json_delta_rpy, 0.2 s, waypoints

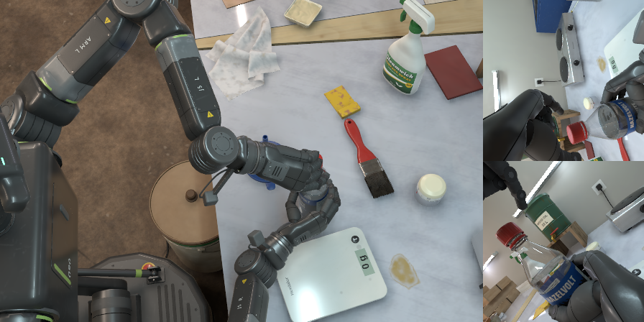R 573 117 113, 26 96 -9, 95 -25 17, 51, tips 16 18 124, 21 85 125, 4 83 125, -12 82 122, -27 83 109. L 553 97 261, 55 51 -67, -68 73 0, 45, tips 15 -6 125, 15 -88 126, 6 -44 75, -10 -41 66, -21 -39 60. Camera 427 -381 1231, 0 46 -89, 99 -13 -7

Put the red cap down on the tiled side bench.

{"right": {"position": {"x": -0.2, "y": 1.6, "z": -0.5}, "rotation": {"roll": -0.1, "pitch": 0.0, "yaw": 0.0}, "grip": 0.38, "thumb": {"thumb_x": 3.7, "thumb_y": 57.1, "thumb_z": -29.0}, "index": {"index_x": -1.1, "index_y": -33.9, "index_z": -6.8}, "middle": {"middle_x": 1.3, "middle_y": -18.4, "middle_z": -4.5}, "ring": {"ring_x": 1.1, "ring_y": -11.4, "ring_z": -1.7}, "little": {"little_x": -0.3, "little_y": -2.4, "little_z": 0.4}}, "left": {"position": {"x": 7.9, "y": 15.5, "z": -13.3}, "rotation": {"roll": -0.4, "pitch": 0.5, "yaw": -24.7}, "grip": 0.44, "thumb": {"thumb_x": 0.5, "thumb_y": -4.5, "thumb_z": 0.0}, "index": {"index_x": 0.5, "index_y": 3.0, "index_z": 0.1}, "middle": {"middle_x": 0.0, "middle_y": 0.0, "middle_z": -0.5}, "ring": {"ring_x": 0.0, "ring_y": -0.1, "ring_z": -0.6}, "little": {"little_x": 0.2, "little_y": 0.0, "little_z": 0.0}}}
